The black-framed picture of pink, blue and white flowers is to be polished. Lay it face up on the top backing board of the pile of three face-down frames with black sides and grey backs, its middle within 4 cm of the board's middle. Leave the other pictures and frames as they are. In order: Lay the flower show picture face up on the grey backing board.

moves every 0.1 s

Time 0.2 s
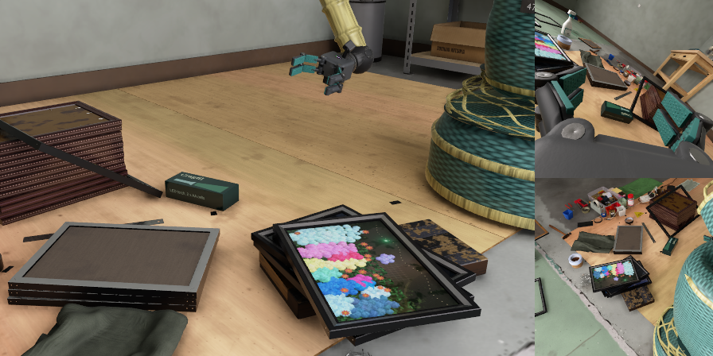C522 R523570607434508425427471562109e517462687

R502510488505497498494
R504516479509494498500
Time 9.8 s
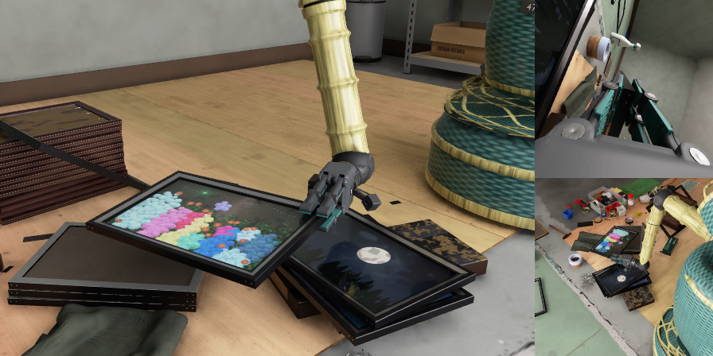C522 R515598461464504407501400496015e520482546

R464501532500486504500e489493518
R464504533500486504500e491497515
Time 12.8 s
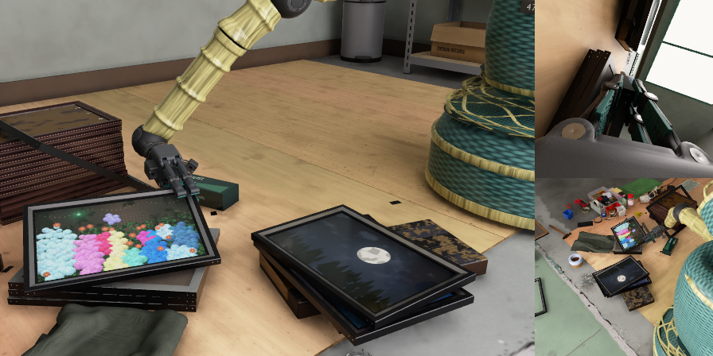C522 R452617522549525416513403478015e506518576

hold
hold
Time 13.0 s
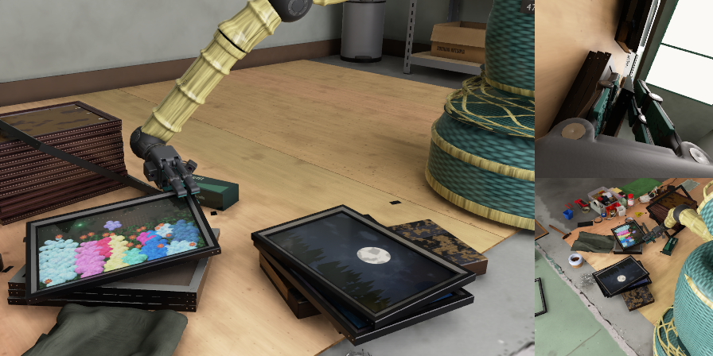C522 R452617522551525417512403478025e506520577

hold
R499506499502499502512
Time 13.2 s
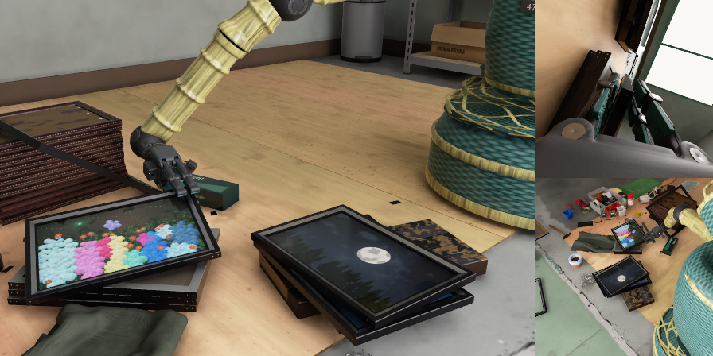C522 R452617522550525417513403479025e506519577

R498514499504499503500
R498519499505500503510
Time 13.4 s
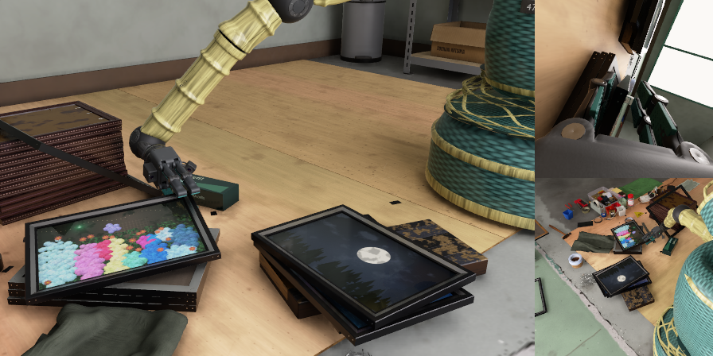C522 R451619522551528419515404476037e506521576

R499521500506500503500
R500518499505500504504
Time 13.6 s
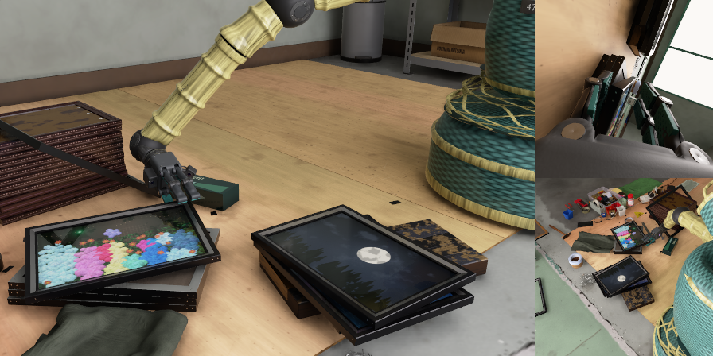C522 R451624522550533420517406472047e507523575

R500514498504500503500
R500512498503500502503
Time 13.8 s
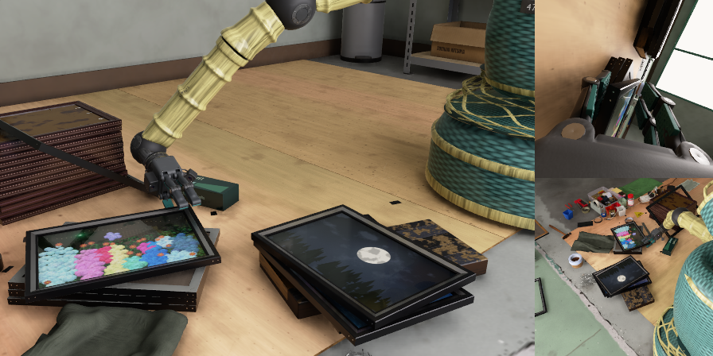C522 R452627522549536421519407469052e508524574

R500511498503500502500
R499509500
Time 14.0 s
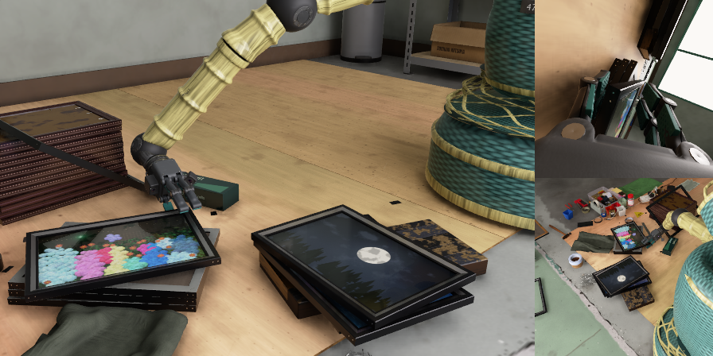C522 R452629521549539422520408467055e508525574

R498508502502500501500
R495506507502500501503
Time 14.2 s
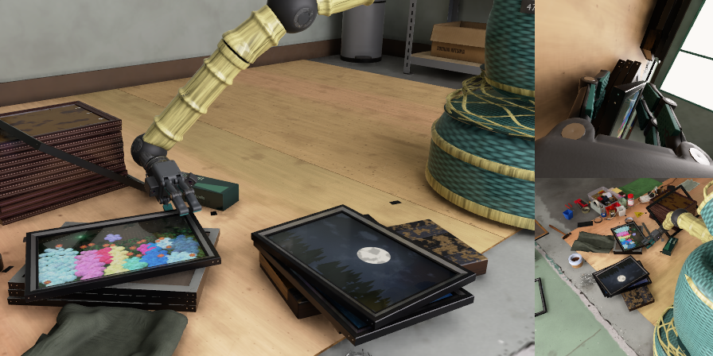C522 R452630522549540422521408466055e509526574

R492502512
R488498519503500502508
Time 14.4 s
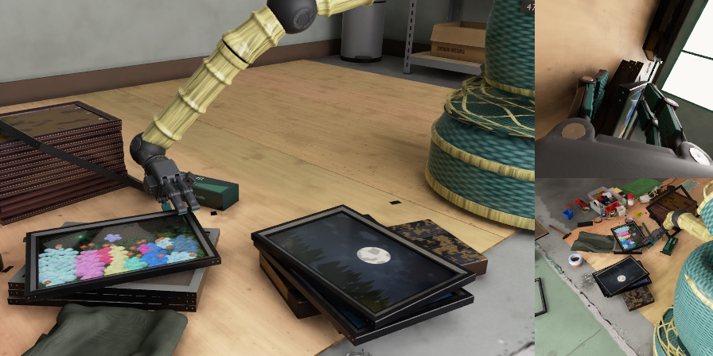C522 R450630524548541423522409465058e508526575

R485495524505500504500
R483483524508500505518
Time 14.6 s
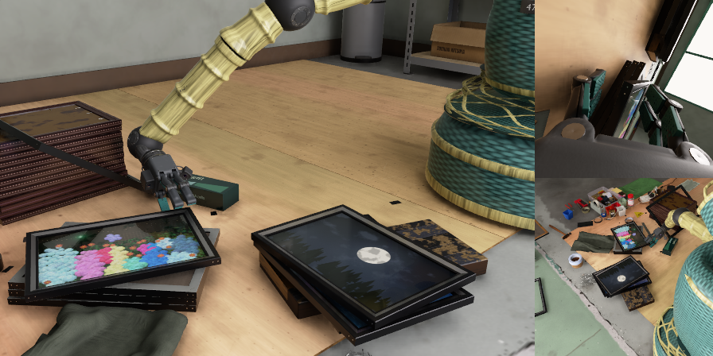C522 R447629530547546424524411461066e507524576

R485470523511500506500
R487457519513500508524
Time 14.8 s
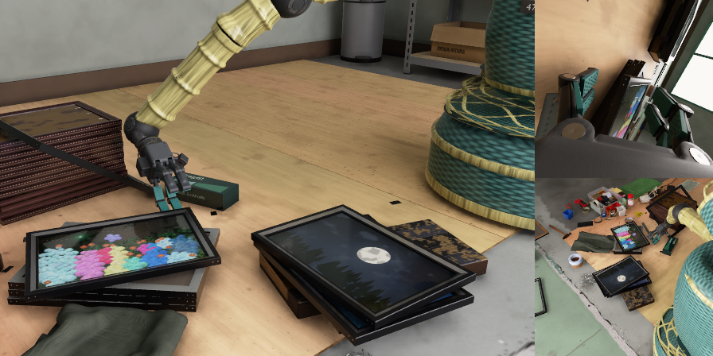C522 R444623535545553428528415455084e506514574

R489453516513500508500e505419472
R492458513511499506517e509431476
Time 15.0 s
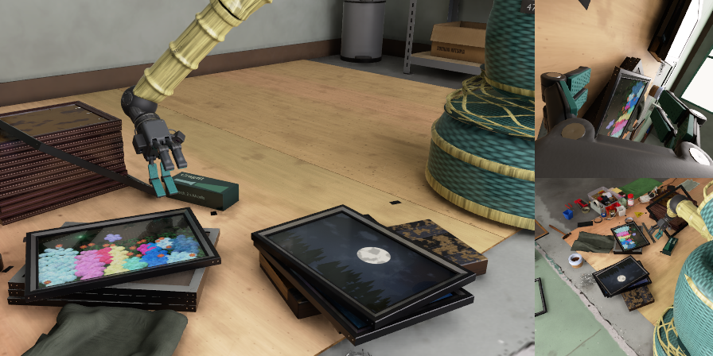C522 R442615537541561432532420448101e506499569

R494465509509499505500e511445477
R496477505506499503500e510461482
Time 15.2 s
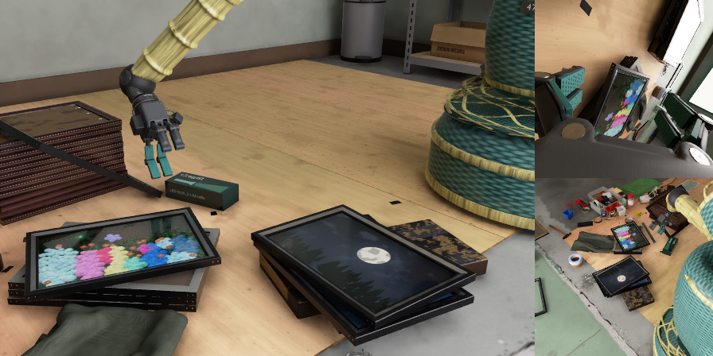C522 R440604541538569438536427442112e508489566

R499490502503499501500
R500500501501500500500
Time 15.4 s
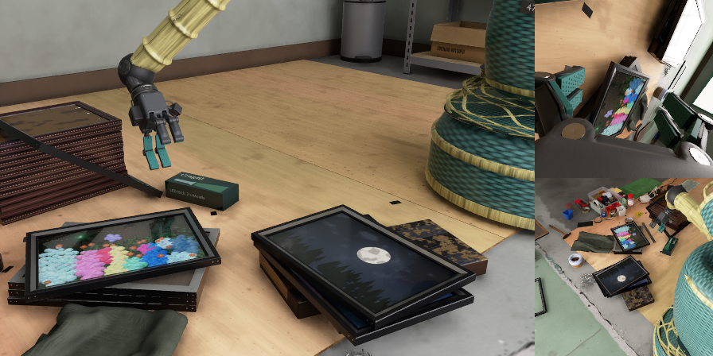C522 R439601541537571440537429440112e508486565

hold
hold
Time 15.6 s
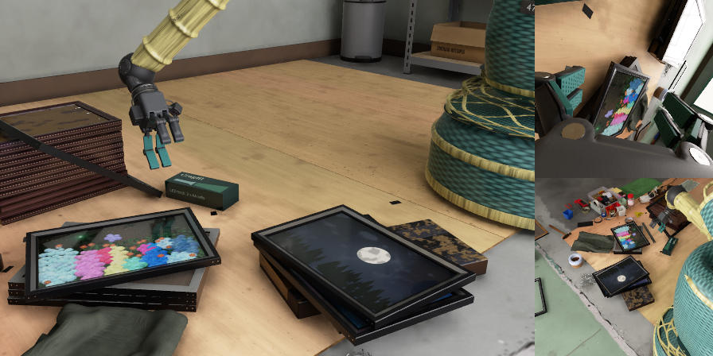C522 R439601541537571440537429440112e508486565

hold
R500502499
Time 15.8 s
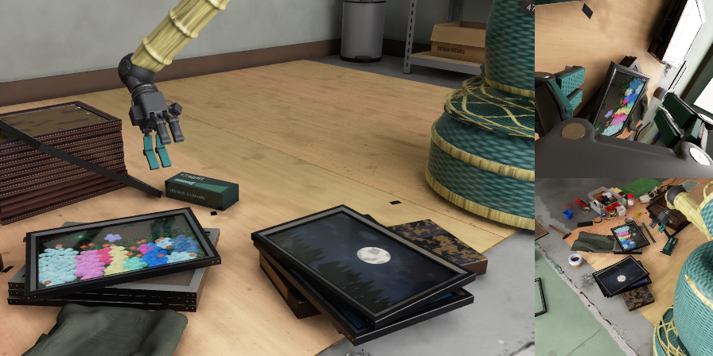C522 R439601541537571440537429440112e508486565

R500503498
hold
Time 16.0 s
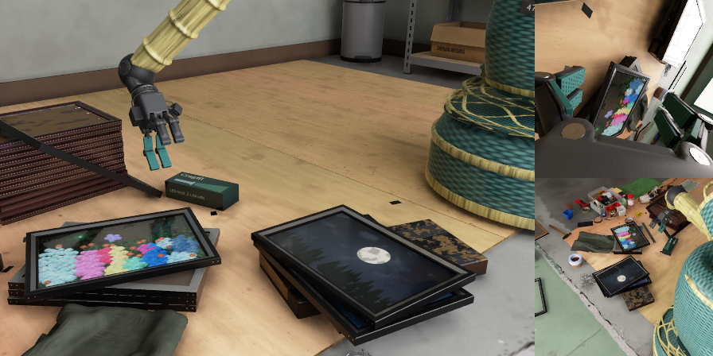C522 R440602541537571440537429440112e508486565

hold
hold
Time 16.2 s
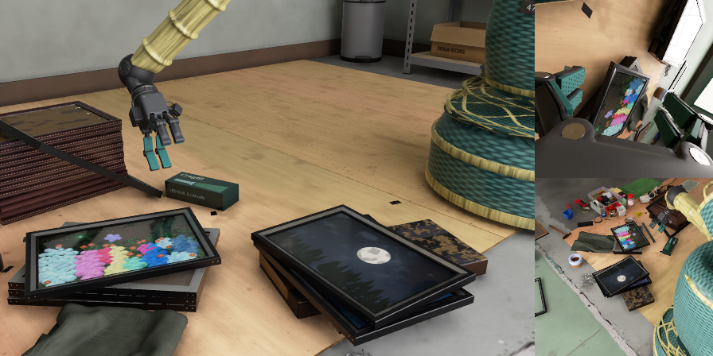C522 R440602541537571440537429440112e508486565

hold
hold
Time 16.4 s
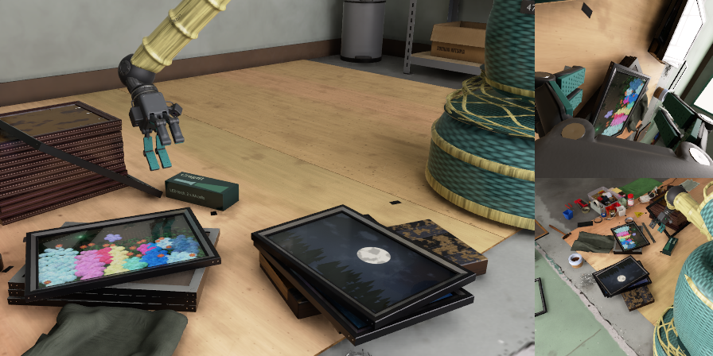C522 R440602541537571440537429440112e508486565

hold
hold
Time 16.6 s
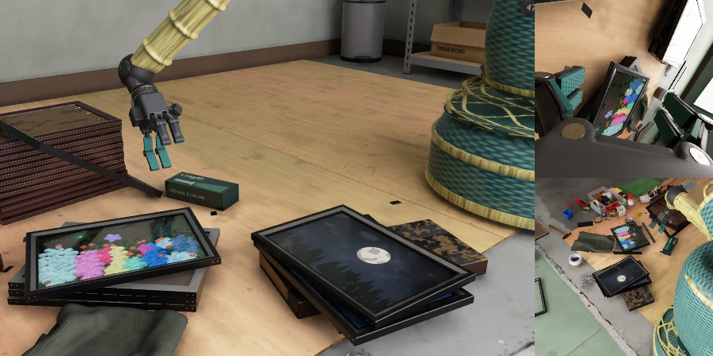C522 R440602541537571440537429440112e508486565

hold
hold
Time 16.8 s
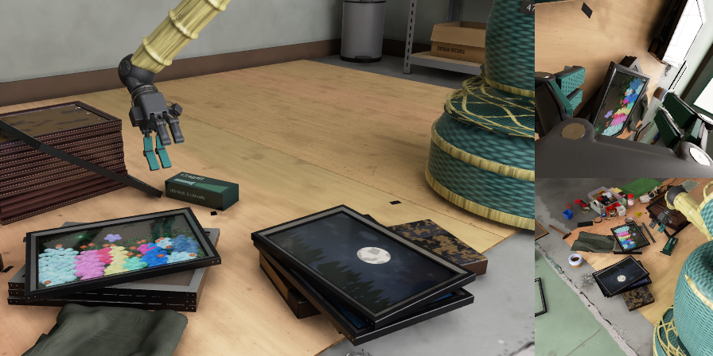C522 R440602541537571440537429440112e508486565

done
